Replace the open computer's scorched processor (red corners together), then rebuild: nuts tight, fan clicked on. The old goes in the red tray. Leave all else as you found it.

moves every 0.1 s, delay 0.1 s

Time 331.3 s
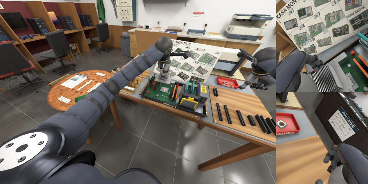C542 R654582345500600500599500515025t517519606i516575608m506544574r490540566l479539560e613540262 L545580372500600499458499409052t515487624i524421625m507421625r490457556l478458551e469573332

L506522497e498510498
L500519500
L499517500
L499510500
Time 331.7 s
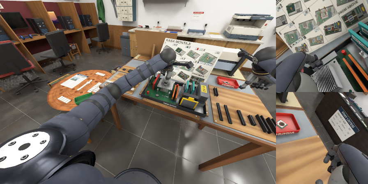C542 R654582345500600500599500515025t517519606i516575608m506544574r490540566l479539560e614540262 L548588371500600499458499409052t515487624i524421625m507421625r490457556l478458551e468576331

L500503499
hold
hold
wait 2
L500503500
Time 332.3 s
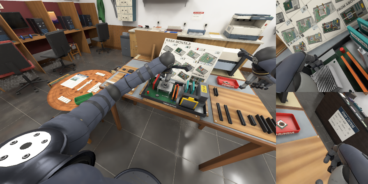C542 R654582345500600500599500515025t517519606i516575608m506544574r490540566l479539560e614540262 L548591371500600499458499409052t515487624i524421625m507421625r490457556l478458551e468578331

L499507500
L499509500
L500508500
L500505500
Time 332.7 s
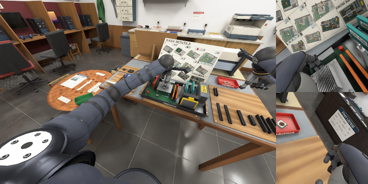C542 R654582345500600500599500515025t517519606i516575608m506544574r490540566l479539560e614540262 L548594371500600499458499409052t515487624i524421625m507421625r490457556l478458551e467580330

hold
hold
L500500500499499501500
L500501500t502471495i499515498m499514497
L500501500500500500500t501490499i500505499m500505499
